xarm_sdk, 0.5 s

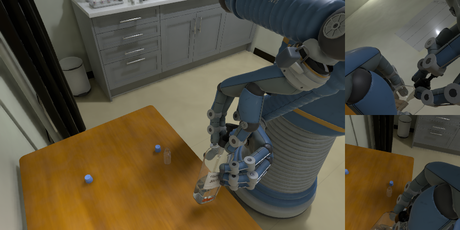R 729 66 276, 35 17 -92, -15 -96 -24, 20, tips 27 50 198, 42 95 199, 11 97 199, -19 69 90. L 746 80 206, 99 -10 -1, -10 -97 -23, 39, tips 26 -40 198, 36 -105 199, 7 -105 199, -22 -102 194. Camera 1026 271 679, -40 -61 -69, -84 55 0
right.set_servo_cartesian([729.1, 65.8, 276.4, -165.5, -17.8, -13.7])
right.set_gripper_position(109)
right.move_thumb(27.2, 50.4, 198.0)
right.move_index(41.9, 94.8, 199.4)
right.move_middle(11.0, 97.1, 199.5)
right.move_ring(-19.3, 69.0, 90.2)
left.set_servo_cartesian([745.8, 80.1, 205.8, -92.2, -76.9, -93.7])
left.set_gripper_position(216)
left.move_thumb(26.4, -40.0, 197.9)
left.move_index(35.9, -105.5, 199.2)
left.move_middle(6.6, -104.5, 199.1)
left.move_ring(-21.6, -102.5, 193.5)

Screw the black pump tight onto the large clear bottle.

right.set_servo_cartesian([727.9, 65.9, 274.3, -165.5, -17.4, -13.4])
right.set_gripper_position(26)
right.move_thumb(30.4, 74.5, 190.9)
right.move_index(39.8, 83.8, 195.8)
right.move_middle(9.8, 84.7, 194.7)
right.move_ring(-19.3, 69.1, 90.3)
left.set_servo_cartesian([745.4, 80.3, 206.9, -91.6, -77.1, -94.3])
left.set_gripper_position(134)
left.move_thumb(28.9, -63.9, 192.6)
left.move_index(35.9, -92.3, 195.9)
left.move_middle(7.0, -98.5, 197.0)
left.move_ring(-21.4, -99.9, 192.8)
